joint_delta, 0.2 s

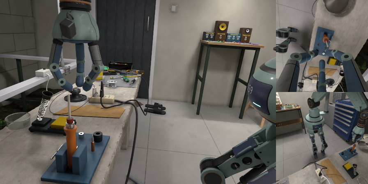R joints -24 43 83 -4 45 37, 506 240 214, 0 1 -100, 98 -19 0, 26, tips 0 -21 146, 18 10 146, -18 11 146. Torso joints 236. Base. Camera 307 618 336, 16 -94 -31, -98 -19 6

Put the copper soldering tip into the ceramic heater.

R525519541501438463501t500500500i500500500m500500500
